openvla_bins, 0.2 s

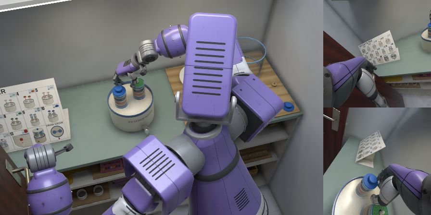R -149 -101 1456, 4 62 79, -98 -14 15, 39, tips 16 27 123, 21 91 125, 6 70 124, -10 41 64. L -386 195 1135, 3 63 78, 67 56 -48, 96, tips 15 12 123, 21 -106 124, 4 -106 125, -13 -107 122. Base. Camera 1307, -3 -63 -78

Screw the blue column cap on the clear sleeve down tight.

128 128 128 126 95 88 48 128 128 128 128 128 128 128 128 128 128 128 127 128 128 128 128 128 128 255 128 128 128 128 128 128 128 128 128 128 128 128 128 128 128
